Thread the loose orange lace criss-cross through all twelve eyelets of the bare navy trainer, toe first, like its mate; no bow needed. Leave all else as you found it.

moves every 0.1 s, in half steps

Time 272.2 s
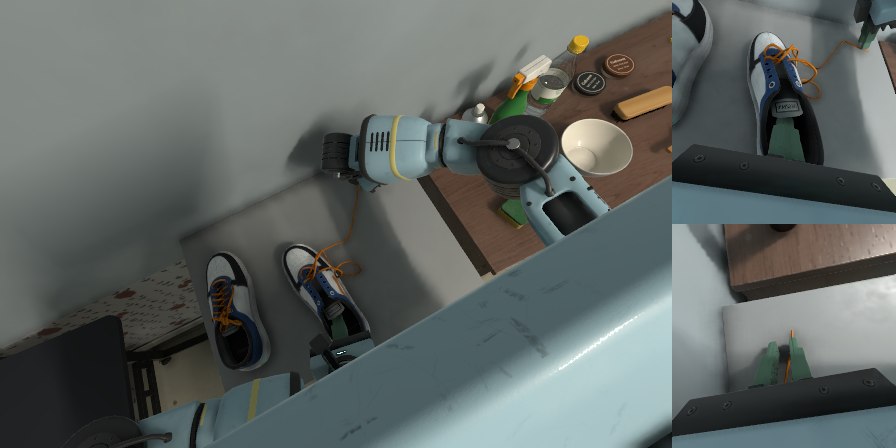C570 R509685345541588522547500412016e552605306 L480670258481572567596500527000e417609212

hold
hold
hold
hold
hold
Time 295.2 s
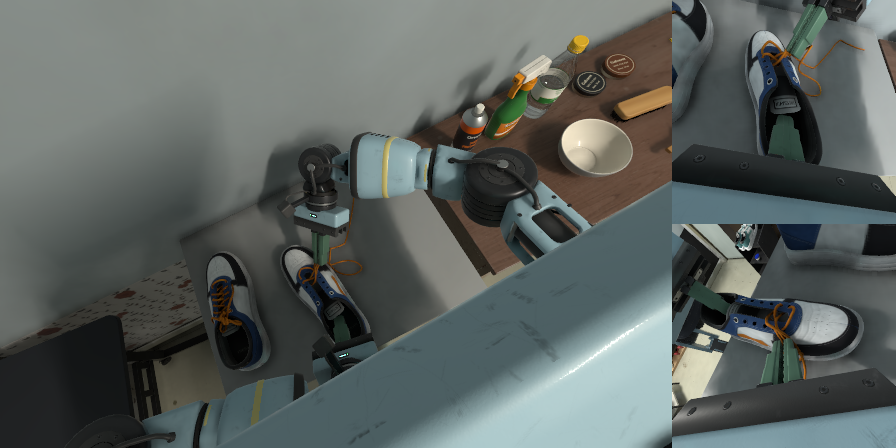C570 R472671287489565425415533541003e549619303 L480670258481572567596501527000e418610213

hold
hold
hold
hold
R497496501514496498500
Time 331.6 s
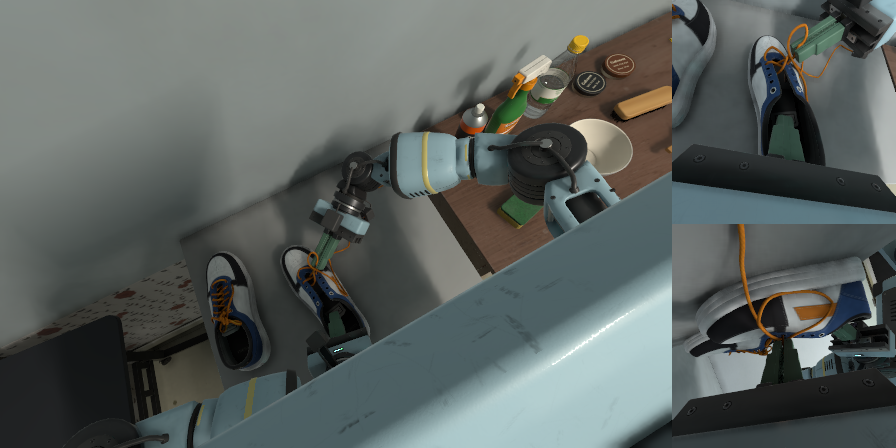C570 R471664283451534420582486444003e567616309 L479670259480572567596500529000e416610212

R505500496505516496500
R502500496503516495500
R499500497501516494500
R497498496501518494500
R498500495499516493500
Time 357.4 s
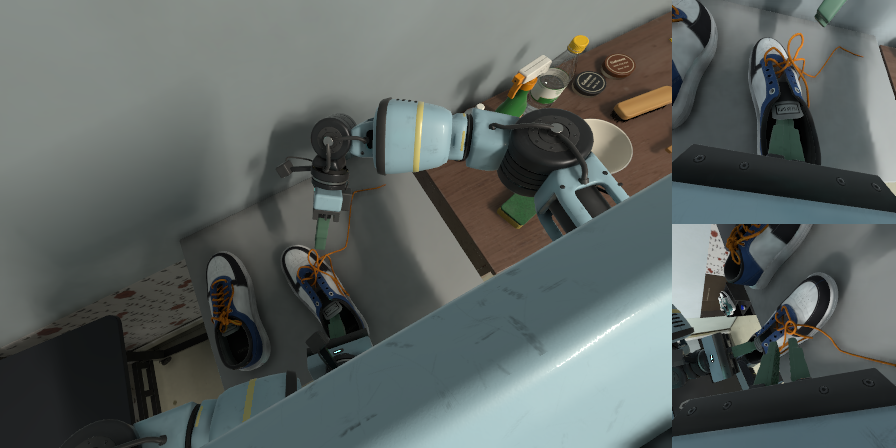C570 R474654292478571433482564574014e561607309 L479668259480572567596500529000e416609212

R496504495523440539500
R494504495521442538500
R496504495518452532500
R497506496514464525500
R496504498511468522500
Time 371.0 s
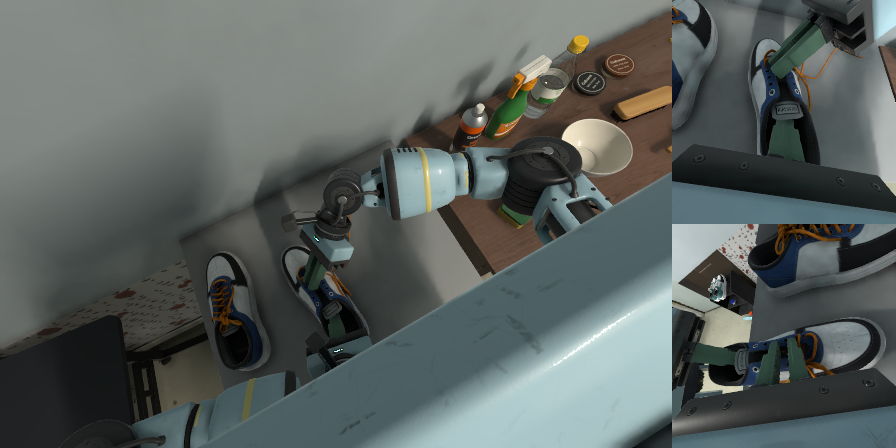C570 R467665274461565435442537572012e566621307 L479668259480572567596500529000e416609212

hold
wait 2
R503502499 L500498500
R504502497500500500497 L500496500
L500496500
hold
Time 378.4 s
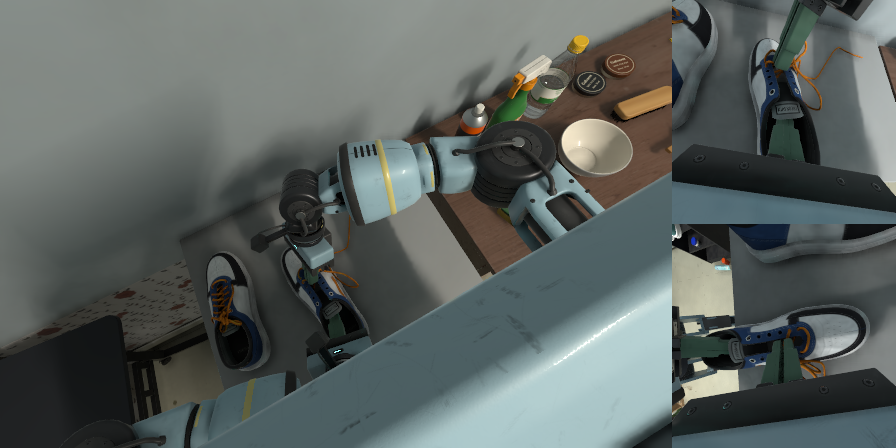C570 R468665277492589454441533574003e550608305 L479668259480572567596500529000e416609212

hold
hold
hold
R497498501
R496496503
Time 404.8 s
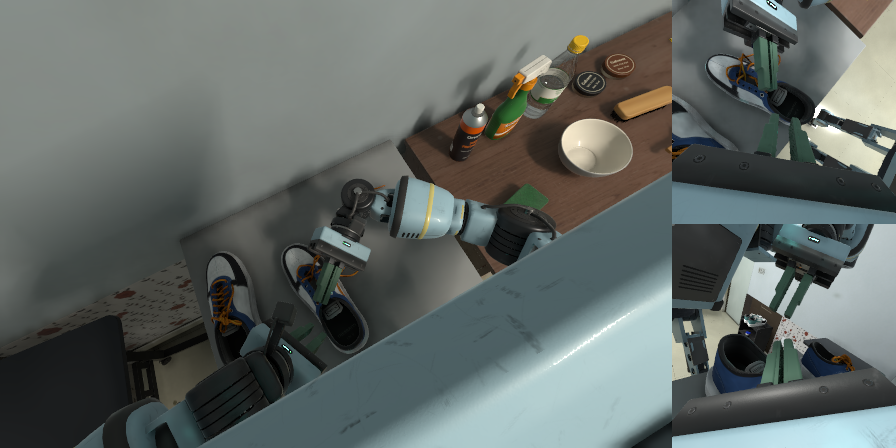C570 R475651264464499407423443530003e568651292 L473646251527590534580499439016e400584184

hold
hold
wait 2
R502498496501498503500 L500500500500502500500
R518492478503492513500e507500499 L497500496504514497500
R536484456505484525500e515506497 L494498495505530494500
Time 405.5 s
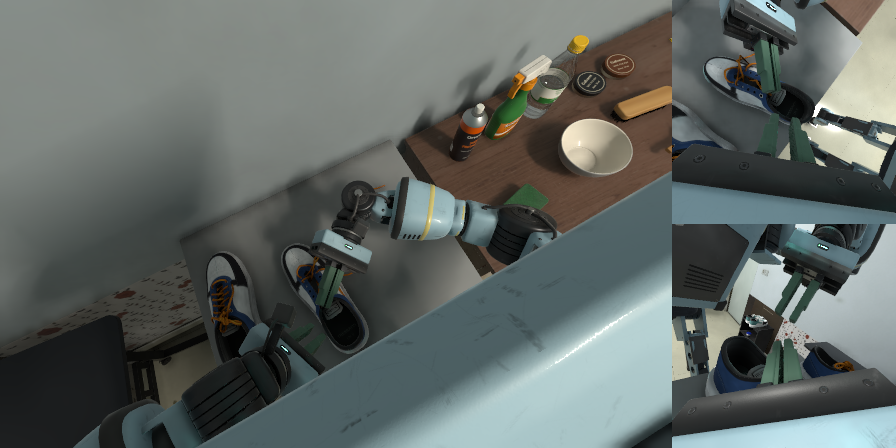C570 R477650261468498405426438526003e569651292 L473646251530589533575499434016e399585183

R550478438508480533500 L492498494504536493500
R551478436507480530500 L492500494504536493500
R534484459503488520500 L494498495505538494500
R512496486 L493500496506538492500
L493500496505538491500e496518491
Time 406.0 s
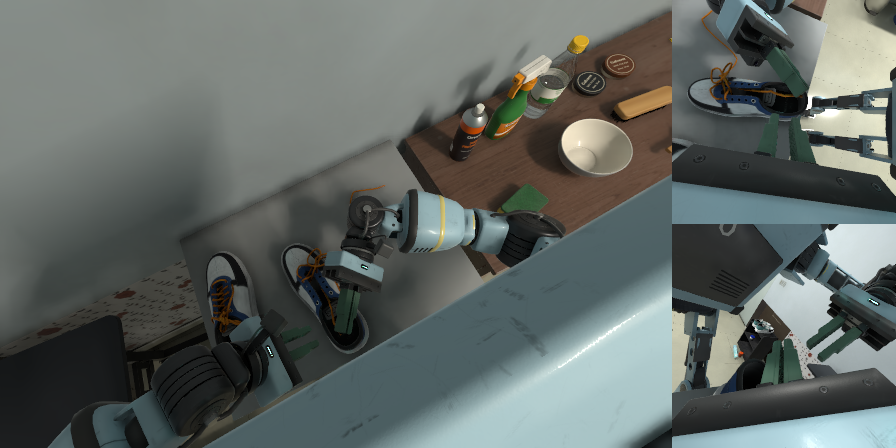C570 R486647250479497402436425516003e573654290 L471646249546586523548498412016e397591178

L494500495504536493500
L494498495505536494500
L496500495505538494500
L497500496505538494500
L499500497505536491500
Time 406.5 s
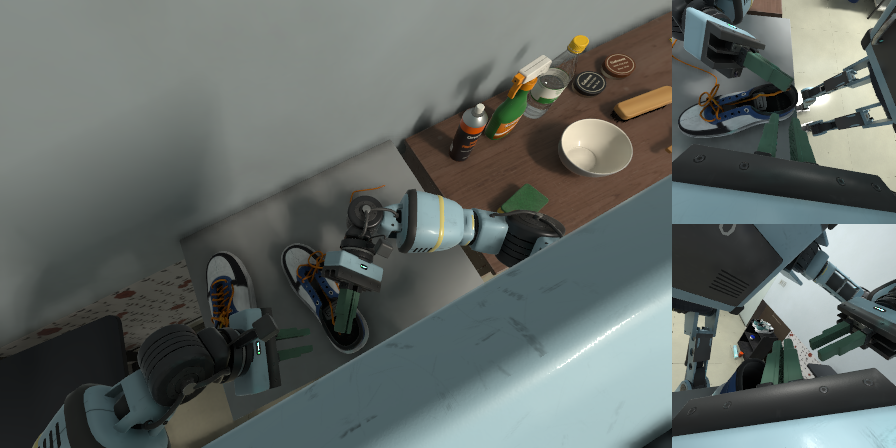C570 R485647250479497402436425516003e573654290 L470646248557582508515499401016e397596178

L501498498509532487500
L503498499515526480500
L504498502518522478500
L503498504519522476500
L502498505518522473500
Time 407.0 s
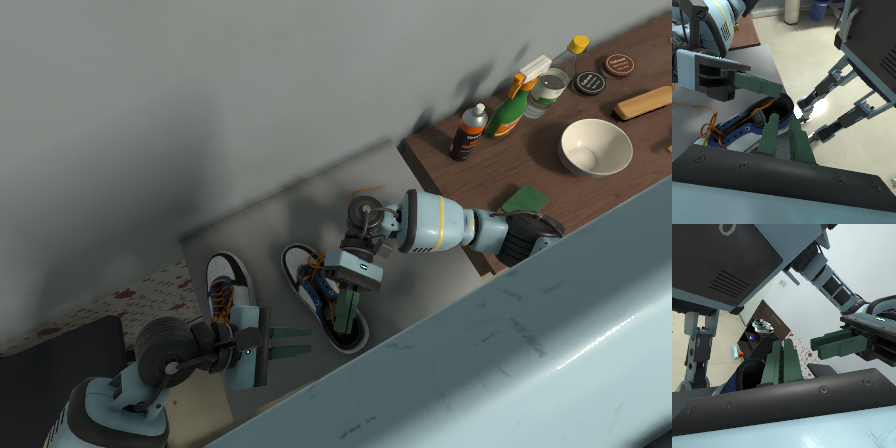C570 R485647250479497402436425516003e573654290 L471645248573568504493513401016e397605177

L502500505518522473500e502534496
L502502505519522476500
L504502506519520476500
L504502506518520473500
L504504506518522473500
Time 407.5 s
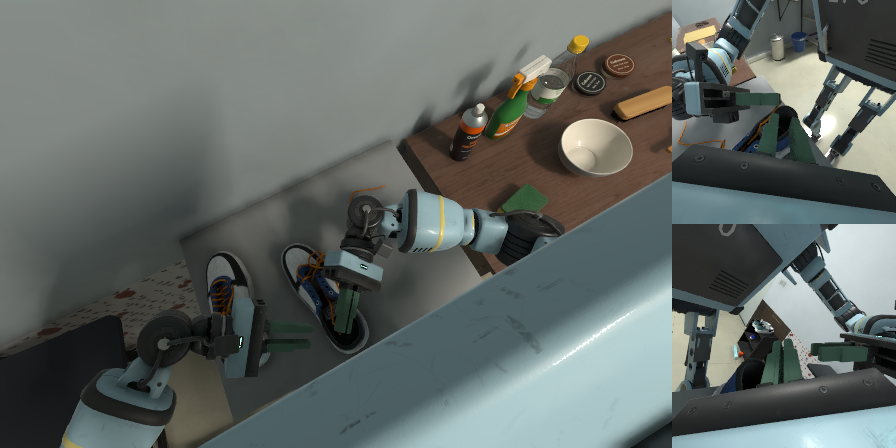C570 R485647250479497402436425516003e573654290 L471646250587549498479533408016e398615178

L504504506518522473500
L504504506519522476500
L504504506519522476500
L503504508518520473500
L503506508518520473500
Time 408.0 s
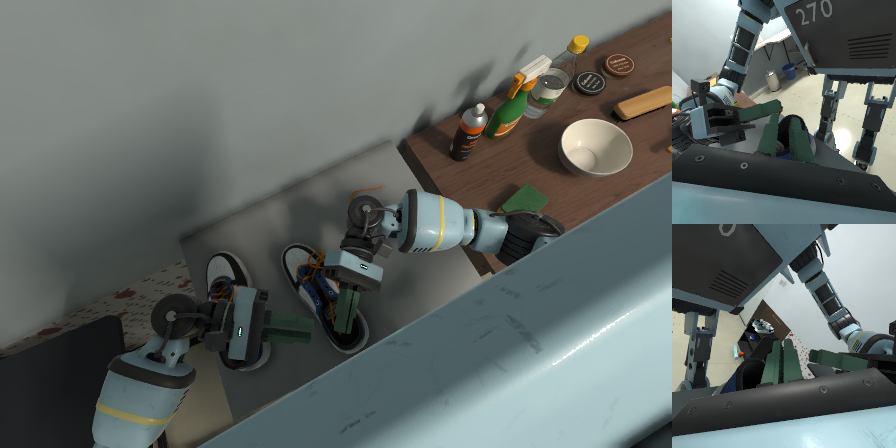C570 R485647251479497402436425516003e573654290 L472647251595529486472554421016e403626183

L503508508517522475500
L504508509519522476500e530524538
L507508508516520477500e528522537
L504504505510512485500
hold
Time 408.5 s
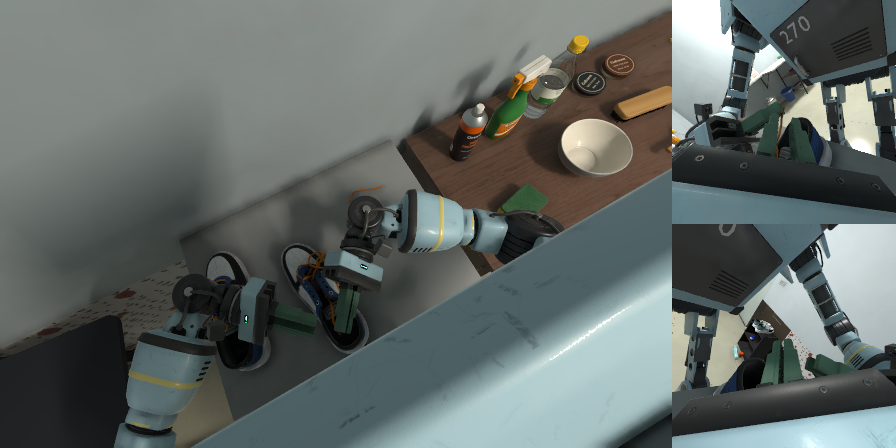C570 R486647251479497402436425516003e573654290 L473649253595514474471568433016e410633192

hold
hold
L505518516495500497500
L509534530491500495500
L514536530488500494500
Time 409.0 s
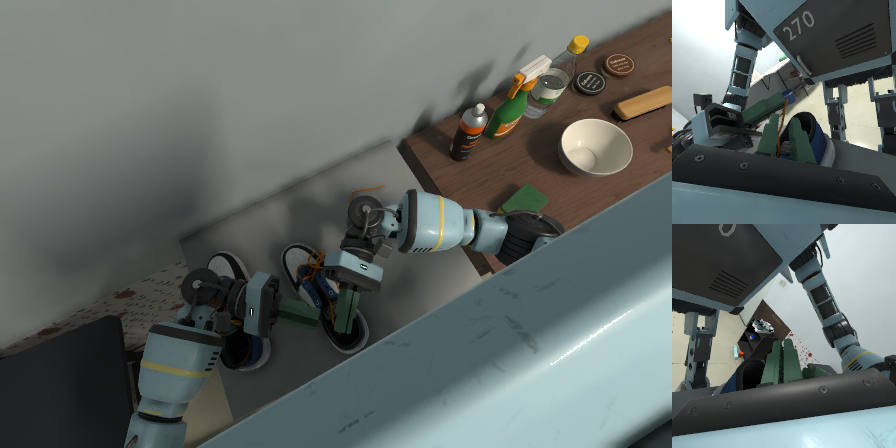C570 R485647251479497402436425516003e573654290 L474653257596511473473566430016e413635195

L518526523489498495500
L522522514493498496500
L521516507
L514508503
L512508499
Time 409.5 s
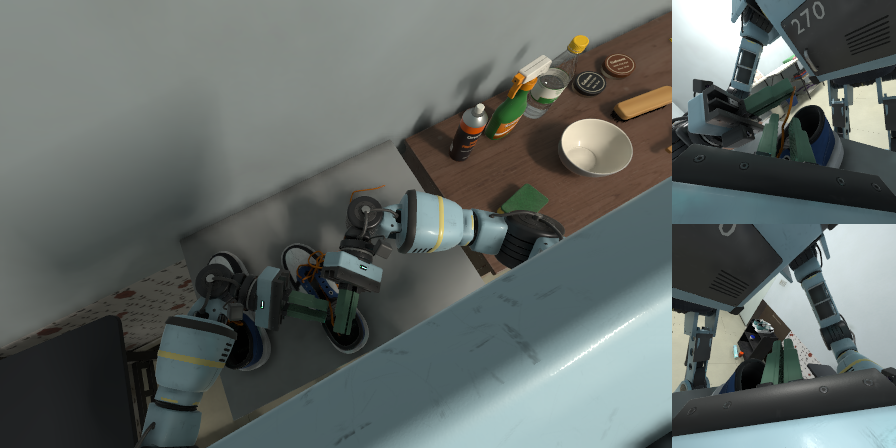C570 R485647250479497402436425516003e573654290 L478656260596508474475564428016e417638199

hold
L511506497498502499490
hold
hold
hold
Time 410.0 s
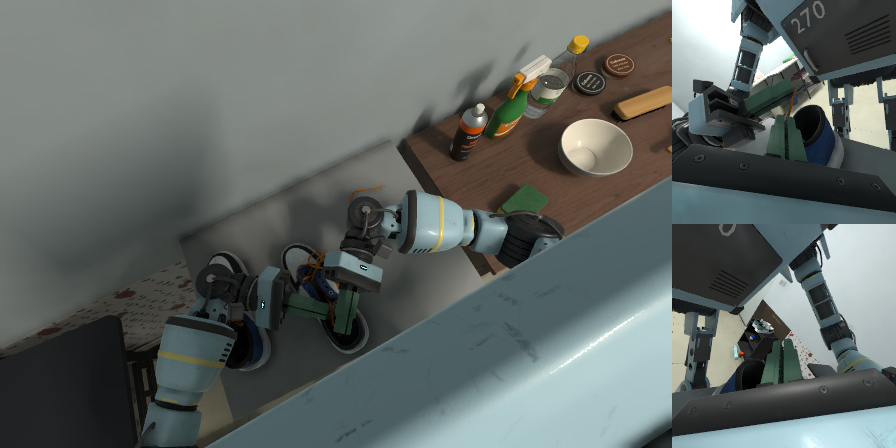C570 R485647250479497402436425516003e573654290 L478656260596508474475565428002e417638199

hold
hold
hold
hold
L504502497497510510514
L496494498495518522500
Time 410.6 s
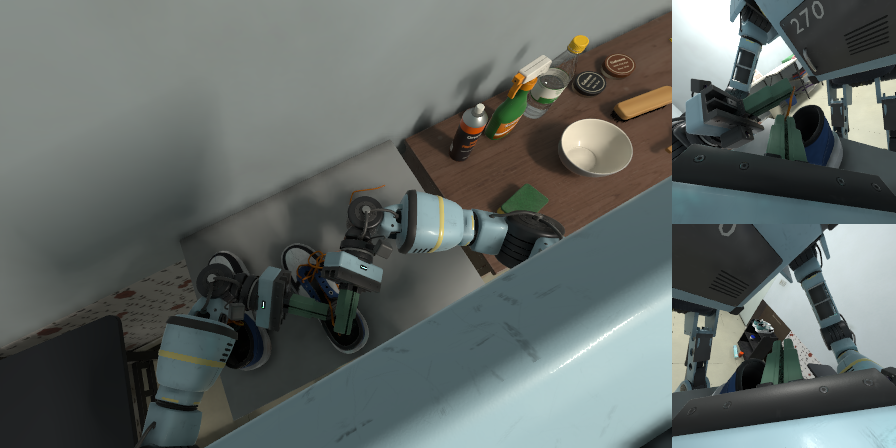C570 R485647250479497402436425516003e573654290 L479657259596509472473564428002e418638199

R501500503 L499500502500500500500
hold
hold
hold
hold
L499490497
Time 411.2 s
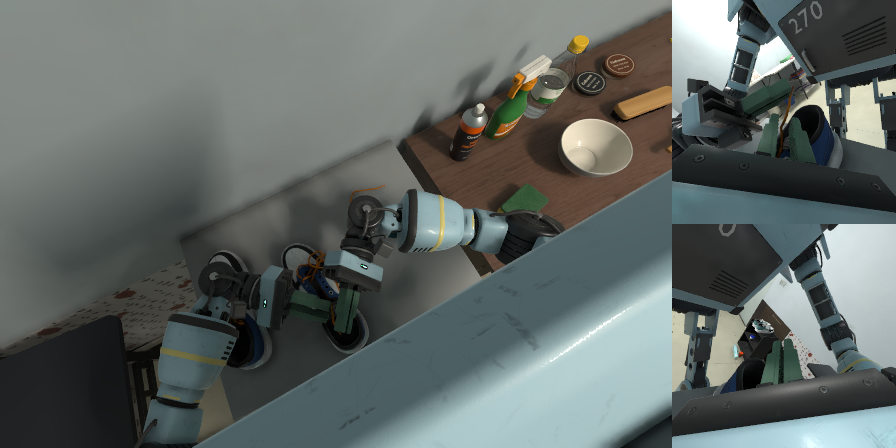C570 R486647251479497402436425516003e573654290 L478657260596509472473564428016e418638199

L496480494
L490472493
L488470492
L491480495
hold
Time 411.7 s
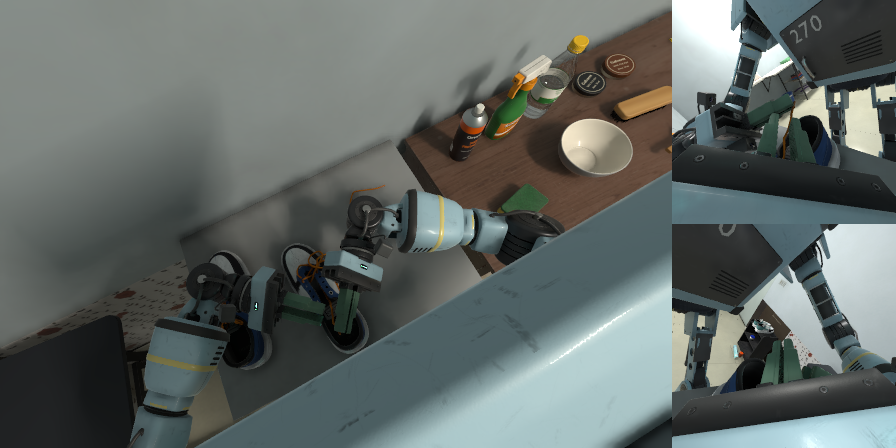C570 R485647251479497402436425516003e573654290 L477651258596509472473564428016e415635197

hold
L500500500
L500502500499502502500
L499506502498508512500
L500512504500514522500
L499514506500516527500
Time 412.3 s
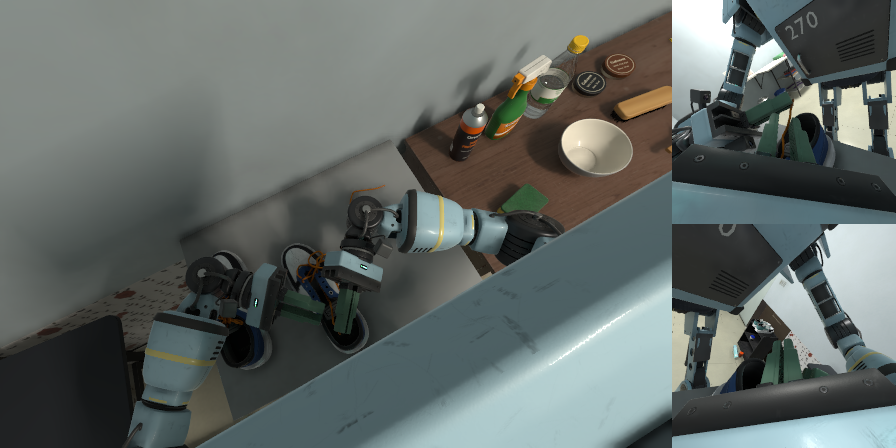C570 R485647250479497402436425516003e573654290 L476651258593517467464561429016e415633201

L497514505498516526500
L498508504500510518500
L499504502501504507500
hold
hold
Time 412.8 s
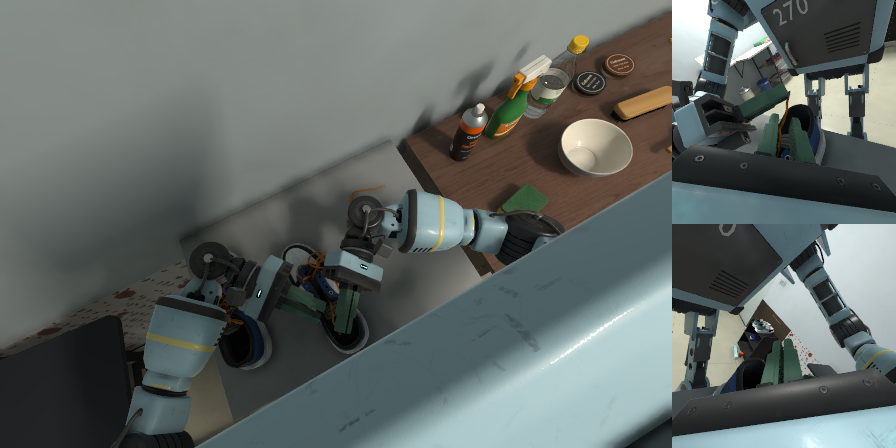C570 R485647250479497402436425516003e573654290 L476653259587528460451555432016e417629205

L504508500512500506500
L512514499525498513500
L515518501520498513500
L517520502
L512514502502500501500
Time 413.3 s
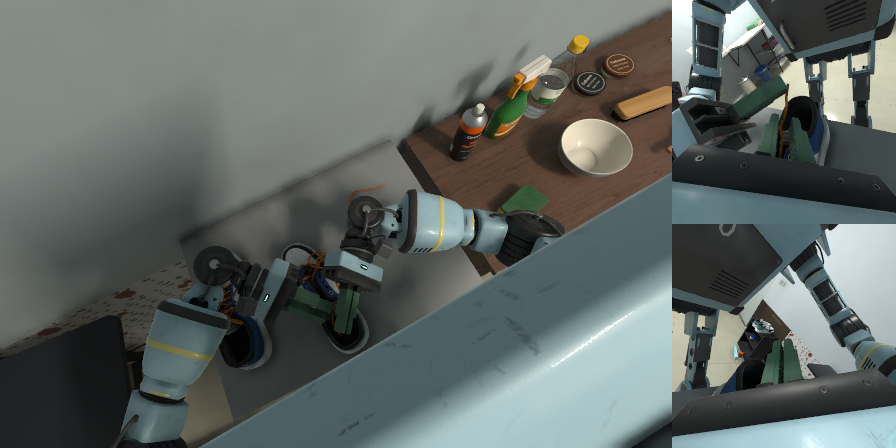C570 R485647250479497402436425516003e573654290 L478657259585539465447559439016e416628204

hold
hold
L500500500500500500490
hold
L500500500
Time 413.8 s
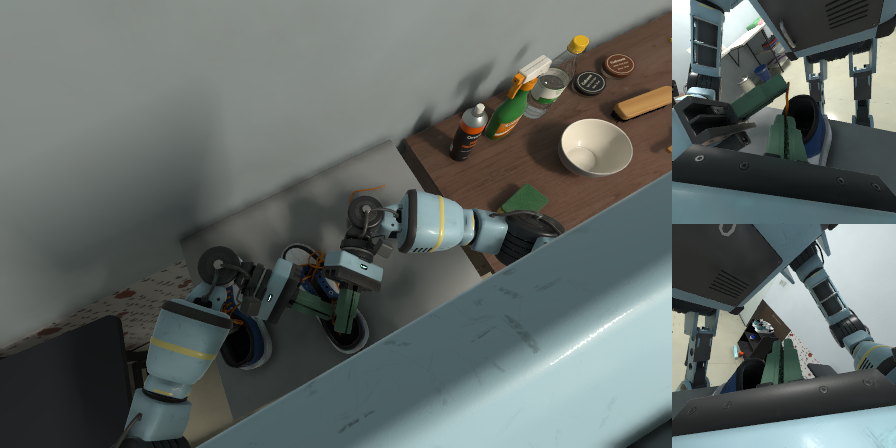C570 R485647250479497402436425516003e573654290 L479657260585539465447559439003e416629204

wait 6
R501498498
R502498496
R503496495
hold
R502496496
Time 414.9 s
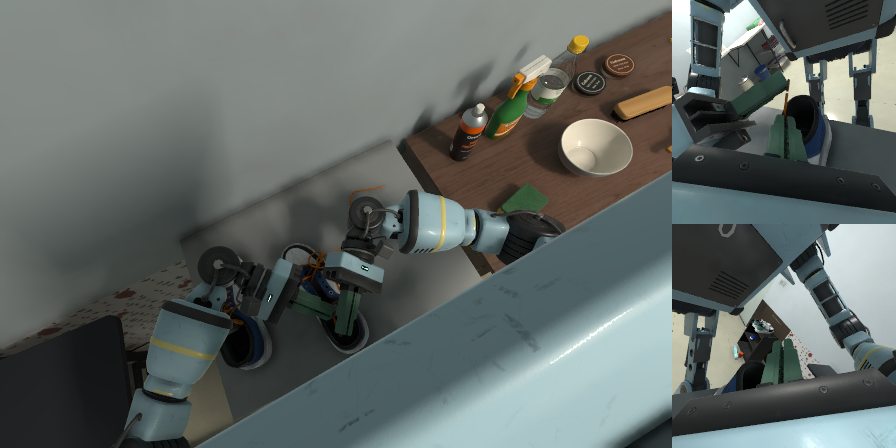C570 R486646250479497402436425516003e574654290 L479657259585539465447559439003e416629204

hold
R500500500 L500500500
R499502502
hold
hold
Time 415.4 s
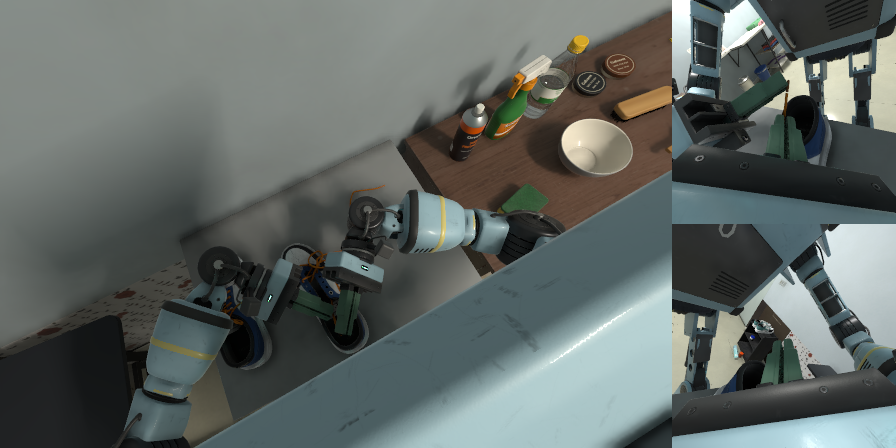C570 R486646250479497402436425516003e573654290 L479657259585539465447559439003e416629204

hold
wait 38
R501500498500500500513
hold
hold
hold
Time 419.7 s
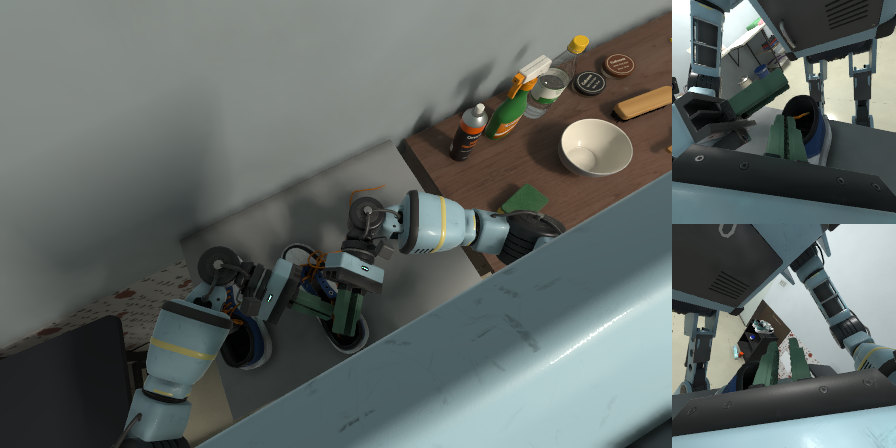C570 R486646250479497402436425516016e574654290 L479657259585539465447559439003e416629204

R503500513501500498484
R509502536503502495500
R509502543508506488500 L496492503497494496500
R508504533515510479500 L486476509488482492500
R507502522519512472500 L480466512484474487500
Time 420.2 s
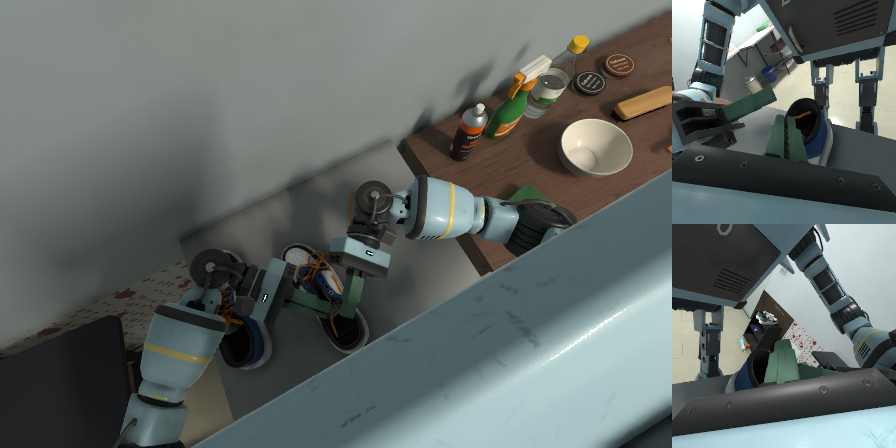C570 R488647257475505403430430514000e577650294 L478655260588536468453558434003e415629202

R504500518520514470500 L477464510483472485500
R504498518520514470500 L477464510483472485500
R504496518520514470500 L475466510482472486500
R505496516519514472500 L475468510482470486500
R506496514519514472500 L473470509482470486500
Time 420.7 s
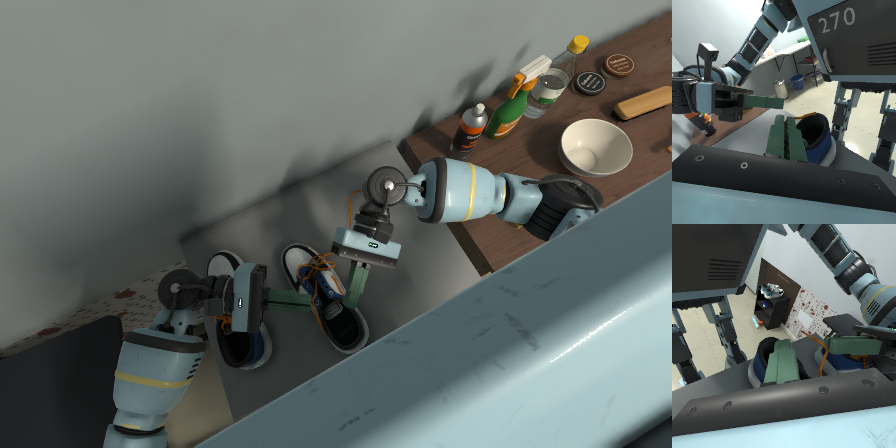C570 R489646262468533411414451513000e582640300 L471645263598519492483550415003e409630192

R505494512522514471500 L471472508485472486500
R505494512522512471500 L470474507485472486500
R505494512520512470500 L468476506482472486500
R505494512520514470500e496452521 L466476505482472486500e480494451
R506494510520514470500e494450520 L464474504483470485500e480492451
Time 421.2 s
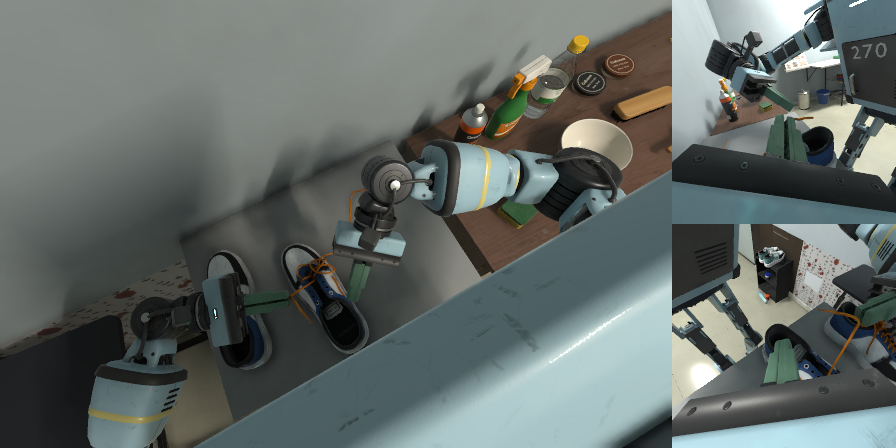C570 R490645264470556423406471516000e583629306 L464639265599508514510538408003e404631181

R504494509520514470500 L461470505483470485500
R505496507520514470500 L455464508484472487500
R504496506519512472500 L447452515484472487500
R504500506519514472500 L439442518483472485500
R504502506518518473500 L434432520483472485500
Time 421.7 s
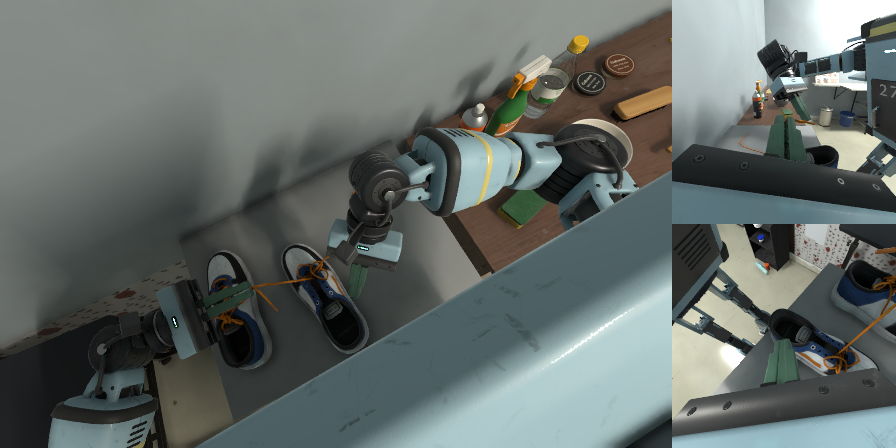C570 R492644267480578440404496527000e578618309 L449626269591499542541519411003e399627169

R500500504515524480500 L433426517484472487500
R496500503511530488500 L433422513486476488500
R495502502508534493500 L434420506488478489500e484456474
R491502500507538495500 L433416504489480490500e486454475
R489502499505538494500 L444422500491482491500e490458477
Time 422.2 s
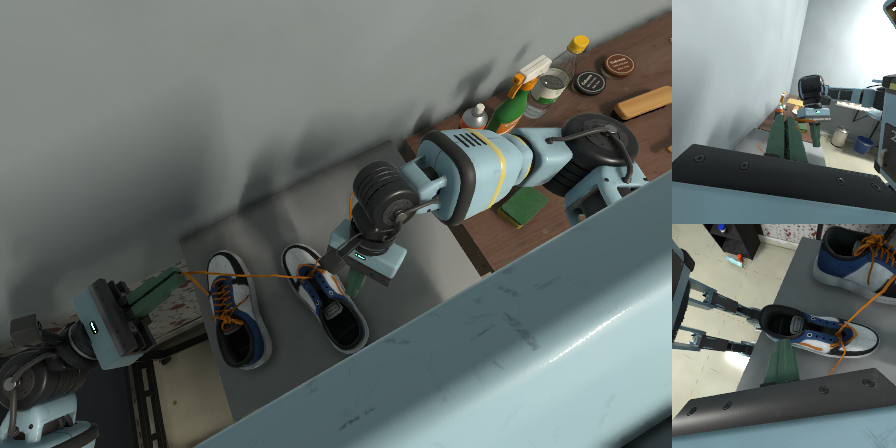C570 R490645267473584453415502552000e579614310 L432607271580497559559505420003e395616162

R490500497505538494500 L459438497492486494500
R490502497507538495500 L474462498496492495500
R490504497507536495500 L488484498
R488502496505536494500
R488502496505538494500 L500500500
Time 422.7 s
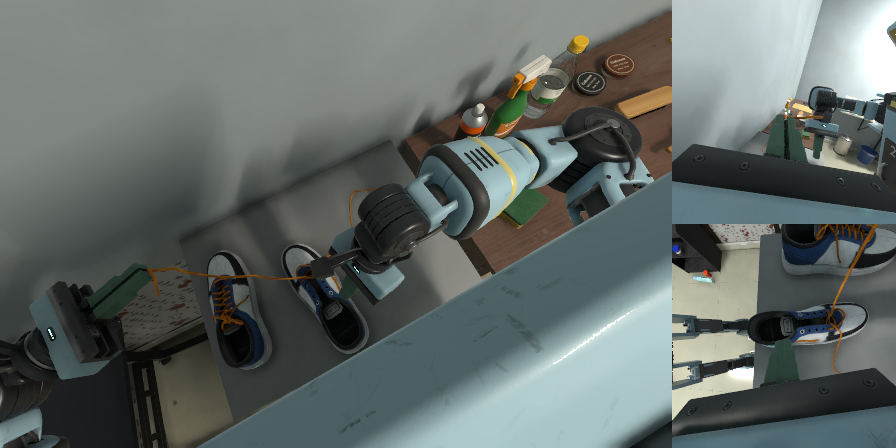C570 R487645266464589471440502580000e578611311 L426598271576496565565500424003e394612159

R490502497507538495500e481482502
R492502498507538495500e479482501
R490502497505536498500e482490500
R488502496504536506500e491500500
R487502495501536512500e496506500
